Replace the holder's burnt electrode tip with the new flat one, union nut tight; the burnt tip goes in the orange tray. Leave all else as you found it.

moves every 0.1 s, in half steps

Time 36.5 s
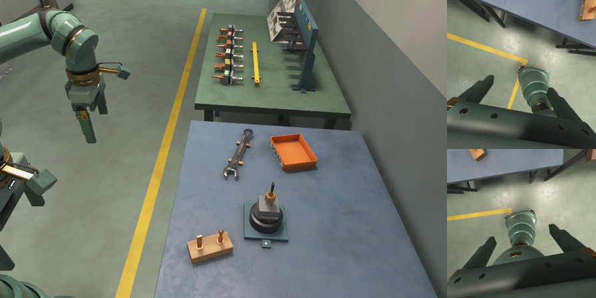C541 R424616324500600499505499400110e424564252 L426624410500600500505500400110e386583468

hold
B501501500
B502503500
L500500500 B505505500
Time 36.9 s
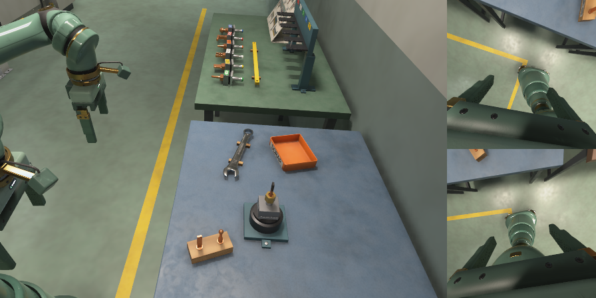C541 R424616325500600499505499400110e424564253 L426624410501600500505500400110e387583468

B507508501
B510510501
B512513501
R498498500 B515516502
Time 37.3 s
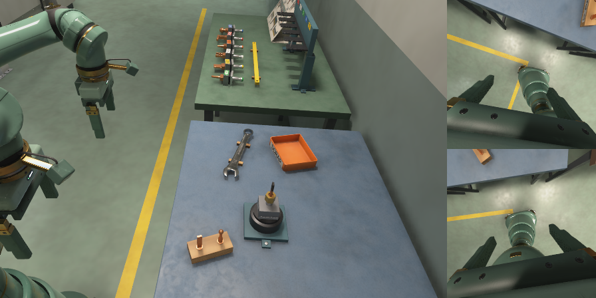C541 R428616330500600499505499400110e428564257 L430624415501600500505500400110e390583473

B517518502
B519520502
B521523502
B523525502
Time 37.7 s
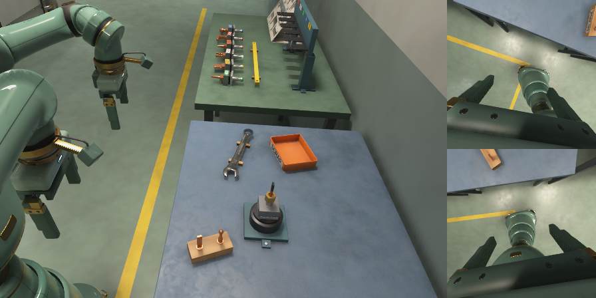C541 R436616340500600499505499400110e436564267 L437624425501600500506500400110e397583482

B525526502
B526528503
B527529503
B528530503
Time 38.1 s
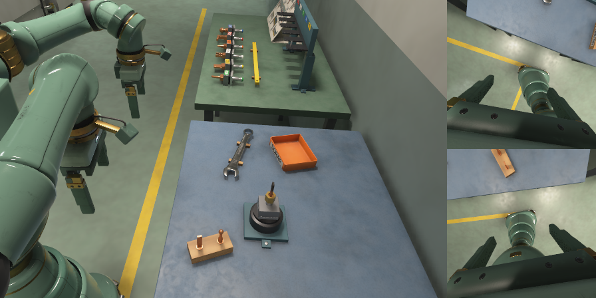C541 R446616353500600499506499400110e447564280 L447624438501600500507500400110e406583494

B529531503
B530532503
B531533503
B531533503
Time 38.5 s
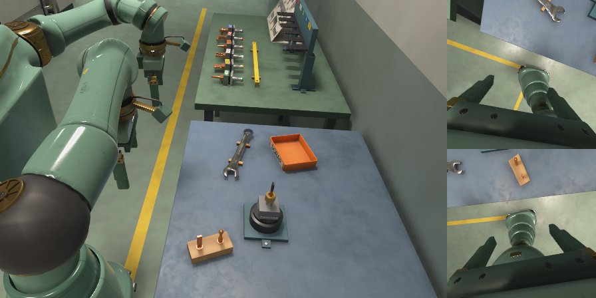C541 R458616368500600499507499400110e459564294 L458624453500600500507500400110e416583509

B531533503
B530532503
B530532503
B530532502
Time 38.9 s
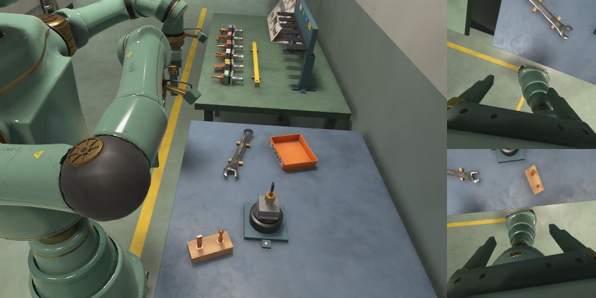C541 R470616383500600499508499400110e471564310 L469624469501600500508500400110e427583524

B529531502
B527530503
B526528503
B525527502
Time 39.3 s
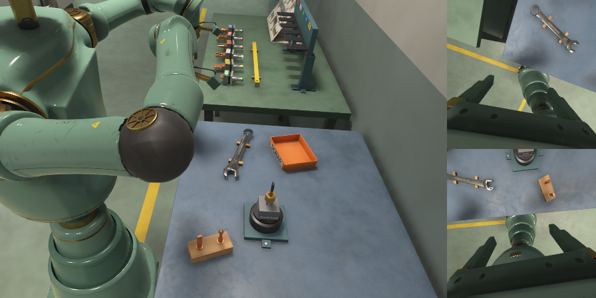C541 R480616397500600499509499400110e482564324 L479624483501600500509500400110e436583538

B524525502
B522523502
B520521502
B518520502
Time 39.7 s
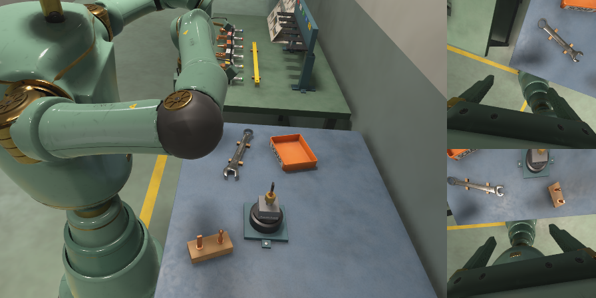C541 R488616408500600499509499400110e491564335 L487624493500600500510500400110e444583549

B516517502
B513514501
B511512501
B509509501
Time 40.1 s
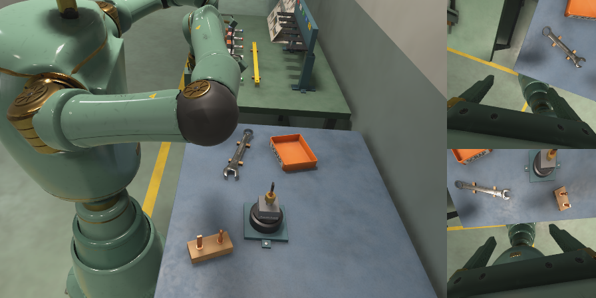C541 R493616415500600499510499400110e497564342 L491624500500600500510500400110e448583556

B506506501
B503504500
L498498498
hold
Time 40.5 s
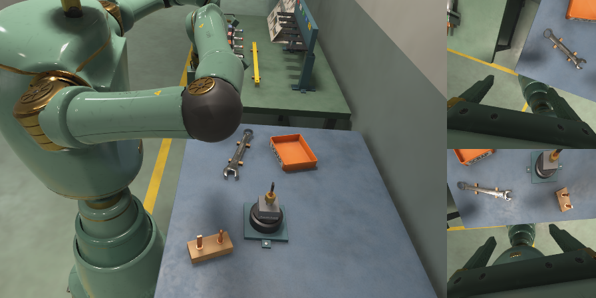C541 R494616416500600499510499400110e498564344 L492624502500600500510500400110e450583558

hold
hold
hold
hold
R509500482500532500500 L512518478500526500460
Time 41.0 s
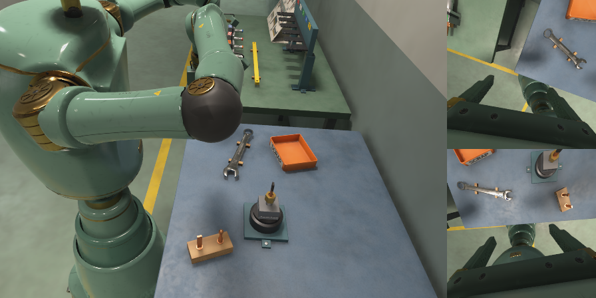C541 R494616416500600499508499400110e498564344 L492624501501600500509500400110e450583558

R519500466502566500500 L529538454500556500460
R528500452502590500500 L542554436500576500460
R532500448502600500500 L545558429500586500469
R531502446500606502500 L546562425500590500500
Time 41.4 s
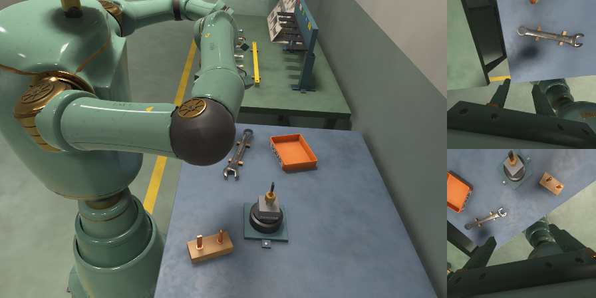C541 R500617406500600501445500417110e496567335 L501636488499600500454500411046e462592550

R529502444500608502500 L546564425500592498500e561578433
R531500444500606500500 L548562425500592498500e552580428
R531500446500606500500 L546564425500592498500e543582421
R531500446498606500500 L546562425500592498500e536578417
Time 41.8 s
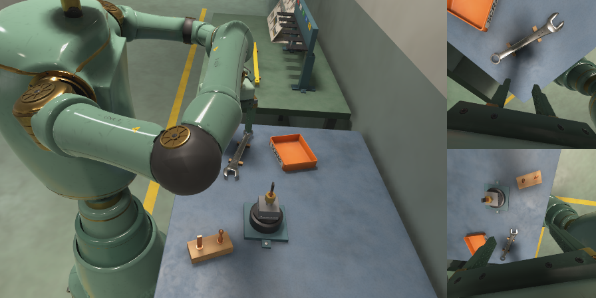C541 R507617395500600501402500480110e491571325 L511649473499600500409500458046e474607535

R531500446498606500500 L546562425500590498500e527578412
R531500446500606500500 L546560427500588498500e519574409
R531500446500608500500 L543556432500584498500e511568409
R529500446500608500500 L533544446500566498500
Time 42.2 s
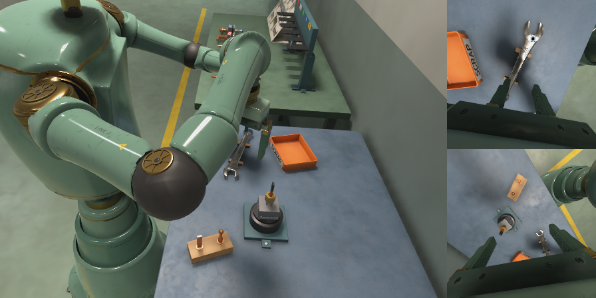C541 R513617383500600500416500555110e486575318 L520661459499600500402499517046e479622516

R529500446500606500500 L522530464500546498500
R531500446500606500500 L511514482500524498500
R531500446500606500500
R529502446500606500500 L500500500
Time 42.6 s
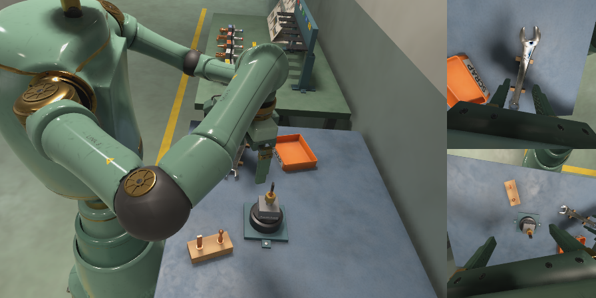C541 R520617372500600501478499598110e482578313 L523664455499600500405499532046e479626509

R529502446500606500500
R531500446500608502500
R531500446500606502500e490516490
R531500446500606502500e492520491
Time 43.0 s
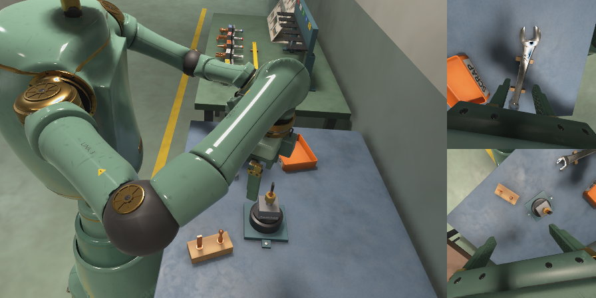C541 R527618360500600501553500585110e479581309 L522664455500600500405500532046e479626509

R531500446498606500500
R530500448498602500500
R528500451500598500500
R521502460500578500500
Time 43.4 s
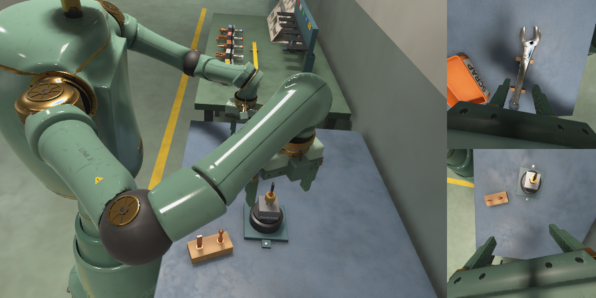C541 R533618349500600501596500528110e478584308 L522664455500600500405500532046e479626509

R515500471500554500500
R508500486500528500500
hold
hold
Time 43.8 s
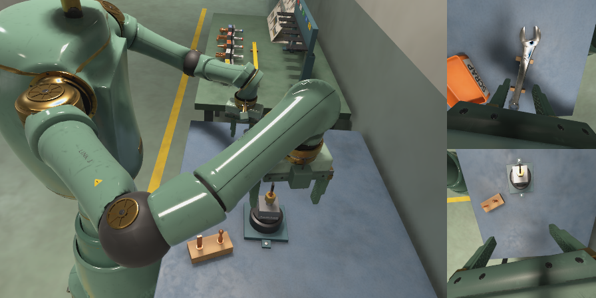C541 R534618347500600500600500510110e477585308 L522664455500600500405500532046e479626509

hold
hold
R498498500
R498496502
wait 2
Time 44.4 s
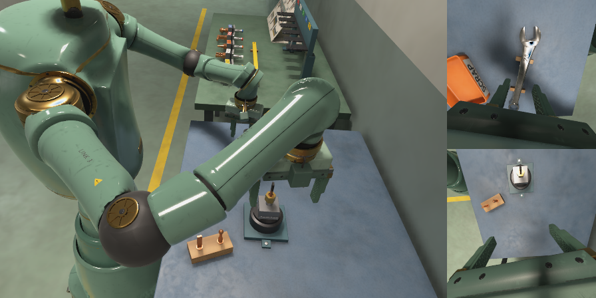C541 R534618347500600500599500510110e478584308 L522664455500600500405500532046e479626509

R498500500
hold
L498504500
L499526504
L499552508
L500568510
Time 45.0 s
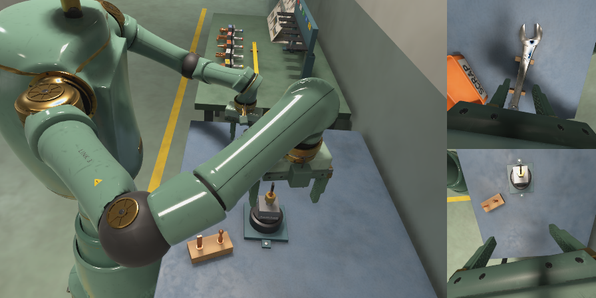C541 R534618347500600500599500510110e477585308 L522670456499600500405499532046e477630508

L499570508500502498500e465548488
L499560504
L500546500
L500524500
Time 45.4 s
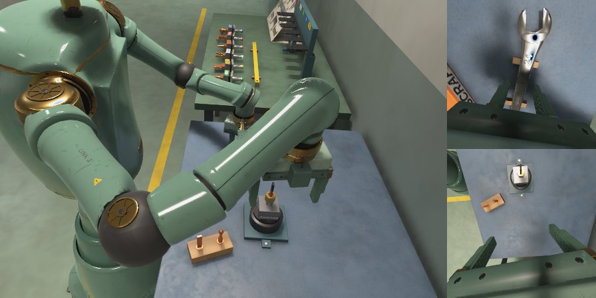C541 R534618347500600500599500510110e477584308 L522682457500600500405500533046e471637506

hold
hold
L498500500
L498500500500500500460
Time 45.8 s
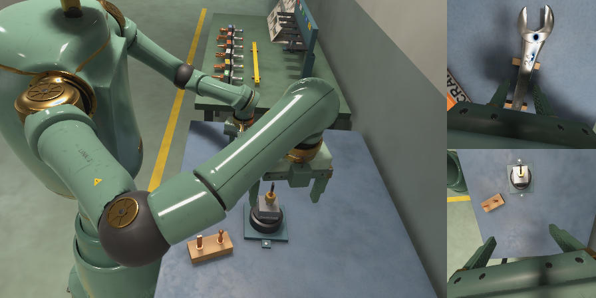C541 R534618347500600500599500510110e477584308 L522683457500600500405500533046e471638506

L500500500500500500460
L500498500500500500460
hold
hold
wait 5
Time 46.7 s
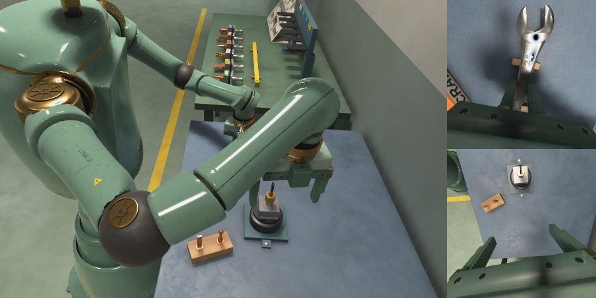C541 R534618347500600500599500510110e477584308 L522683457500600500405500533023e471638506

L499464496500498500500
L500432488500492500500
L503416461500480500500
L506422430500468500500
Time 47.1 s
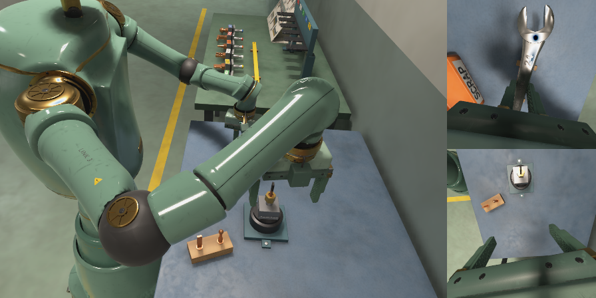C541 R534618347500600500599500510110e477584308 L523671452500600500403500523023e476632505

L509428409500460500500
L508436405500458500500
L508442405500456498500e533450423
L509454409500458498500
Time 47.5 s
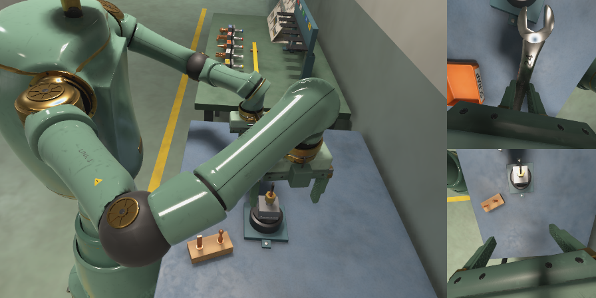C541 R534618347500600500599500510110e477584308 L525659432500600501400500492023e485621491

L506480430500468498500
L502504455498480498500
L501510482
hold
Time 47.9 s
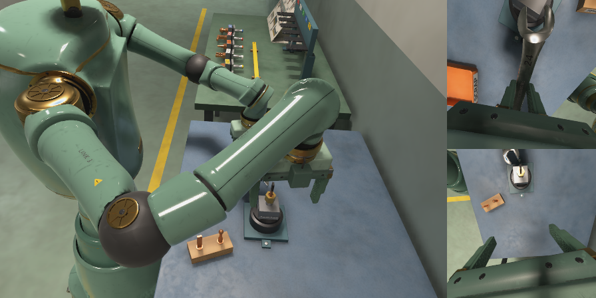C541 R534618347500600500599500511110e477584308 L526659424500600500402500479023e486618482

hold
hold
L509496482500502500500
L519496466
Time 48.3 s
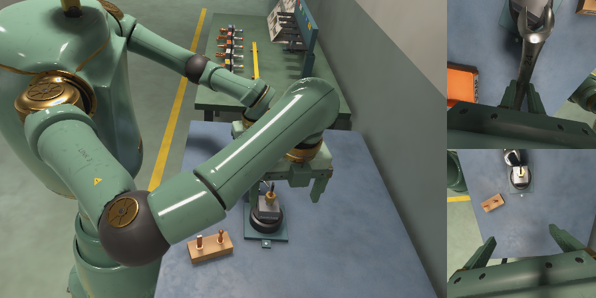C541 R534618347500600500599500510110e477584308 L527659422500600500402500480023e486617480

L521496460500502500500
L520496462502502498500
L517496467
L515496469
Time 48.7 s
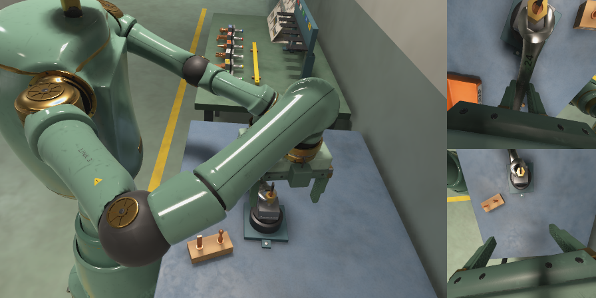C541 R534618347500600500599500510110e477584308 L531659414500600501402500481023e486613469

L509496482
L503496493
hold
hold
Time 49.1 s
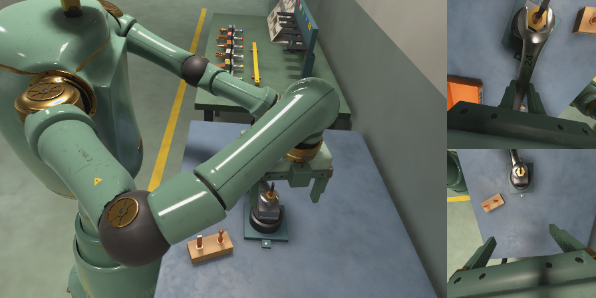C541 R534618347500600500599500511110e477584308 L532659412500600500402500481023e485612466

L494498499500494500500
L487498496500488500500
L481498493498478500500
L474498490498472500500
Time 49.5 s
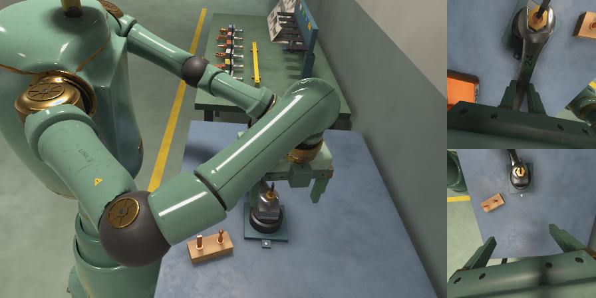C541 R534618347500600500599500510110e477584308 L530659412501600500404501472023e485613467

L467496487498466500500
L467496485498464500500
L469498483498464502500
L468498481498466502500
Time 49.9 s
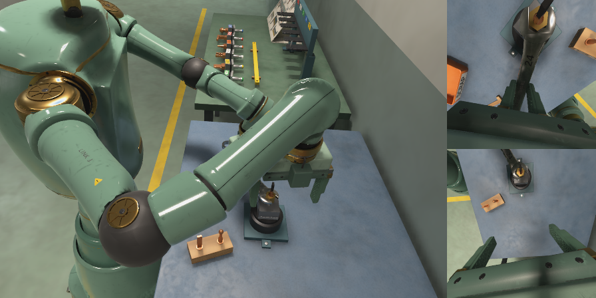C541 R534618347500600500599500510110e477584308 L524659409501600500414501450023e485615468

L470498481498466500500
L472498478498466500500
L476498478498468500500
L478498477498468500500
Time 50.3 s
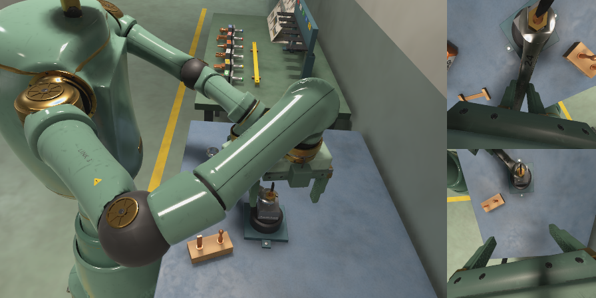C541 R534618347500600500599500510110e477584308 L519659405501600500428501431023e484615467

L482498481498474500500
L487496486500480500500
L492496491
L497498496500496500500
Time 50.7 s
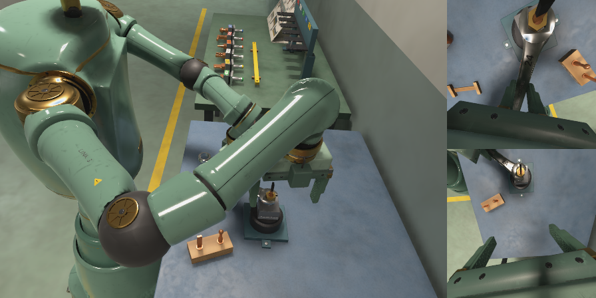C541 R534618347500600500599500510110e477584308 L516659402500600501437501423023e484614465

hold
hold
R502516524500522500460 L475498510
R505532552500544500460e524518520 L451498523e503524542
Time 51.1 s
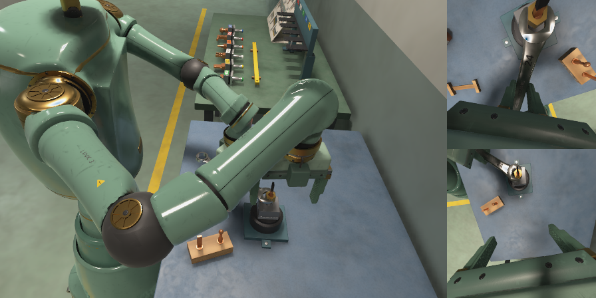C541 R535620350500600500600500500092e478585308 L513659403501600501437501422023e484615467

R505544576500560502460e536528534 L437498533498502502500
R506548584500568502463e537536538 L436498543498506502500
R507552586500572500500e538536544 L456498564500520502500
R506554584500570500500e539538550 L480498587503534504500
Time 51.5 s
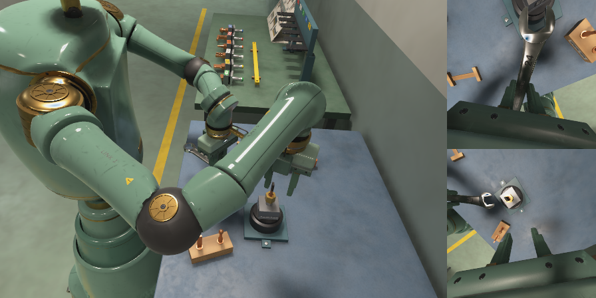C541 R536631367500600500588500453040e486592316 L503659414501600499430500429023e485620480

R506550584502568500500e536542553 L499496602503542504500
R507548578502564500500 L508498606500544502500
R505536562502552500500 L514496607500546502500
R501524542500536500500 L514496607502546502500
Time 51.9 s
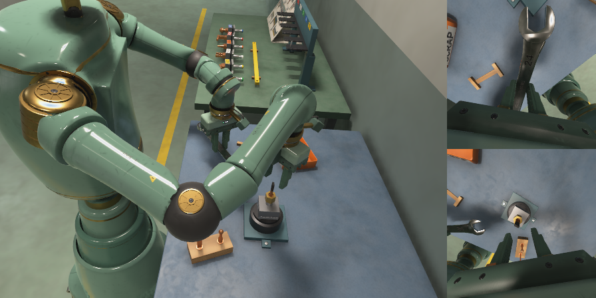C541 R538640382500600500562500422040e492600327 L505658436500600499411500454023e483622499

R499510520500518500500 L514496607502546500500
R499504506 L514496605500546500500
L516496603500544502500
L515496597500542502500e470496570
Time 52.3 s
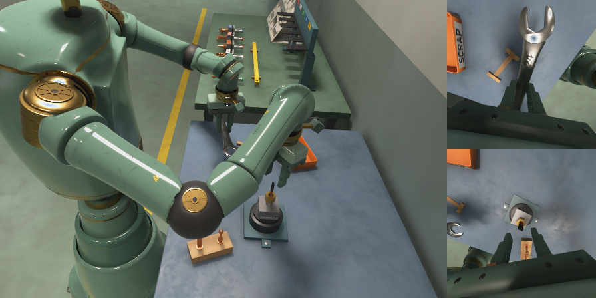C541 R538641383500600500558500419040e493602329 L508658458500600500401500485023e477624516

L511496577500534500500e476490559
L507496554502522500500e484490539
L502496526502512500500e493494519
L501496508
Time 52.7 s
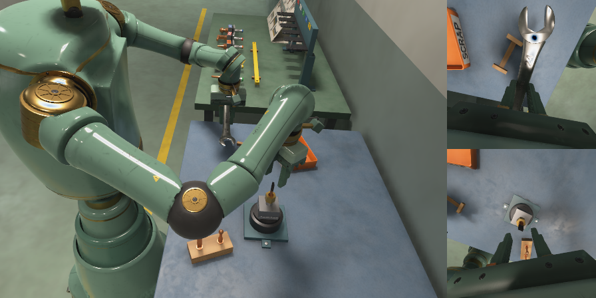C541 R538641383500600500559500419040e493602329 L510658467500600500400500500023e473623525

hold
hold
R498526502500502500500
R499554504500504500500
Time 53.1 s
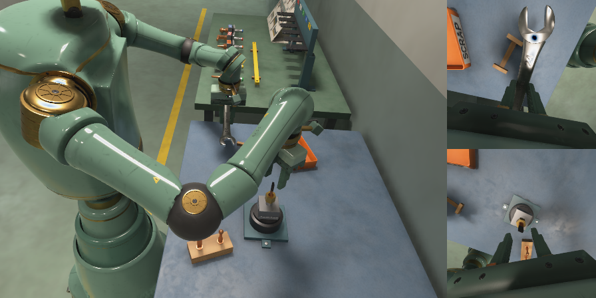C541 R538644384500600500558500418040e493603329 L510658467500600500400500500023e473622525

R498572502
R500572502
R500560500
R498544500
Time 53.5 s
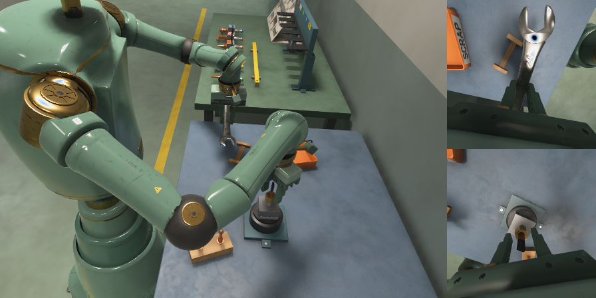C541 R538658384499600500557500418040e491611330 L510658467500600500400500500023e473622525

R498524500
R500510500
hold
hold
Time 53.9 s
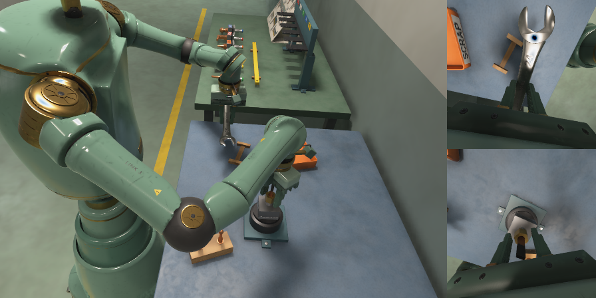C541 R538661384500600500557500418040e490613330 L510658467500600500400500500023e473622525

R498500500500500500460
hold
hold
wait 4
R498500498500452498500
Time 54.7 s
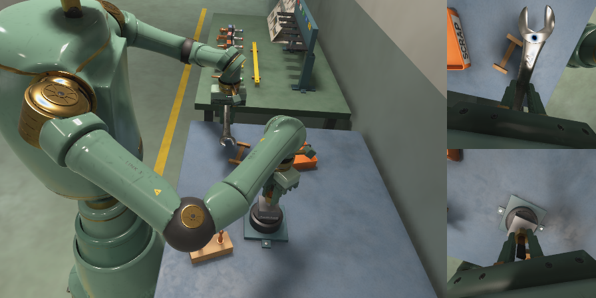C541 R538661384500600500557500418023e491613330 L510658467500600500400500500023e473622525

R498498500500404498500
R498498500500384498500
R498498500500382498500
R498498500500382498500
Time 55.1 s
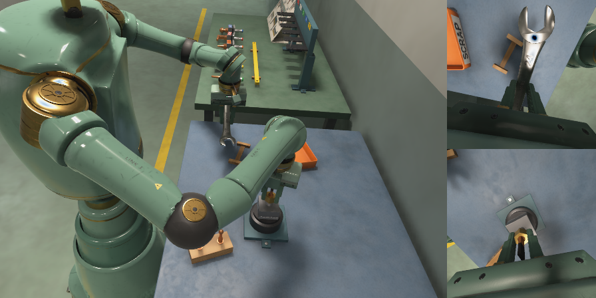C541 R538661384499600500598501480023e492608329 L510658467500600500400500500023e473622525

R498498500500382498500
R498498500500382498500
R498498500499380496500
R498498500501380496500
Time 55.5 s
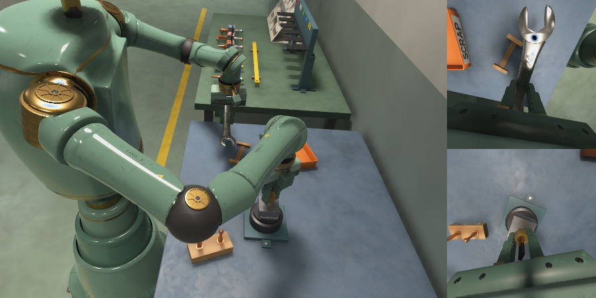C541 R538660384499600500579501561023e493602328 L510658467500600500400500500023e473622525

R498498500501382496500
R498498500501382496500
R498498500502380498500
R498498500500380498500
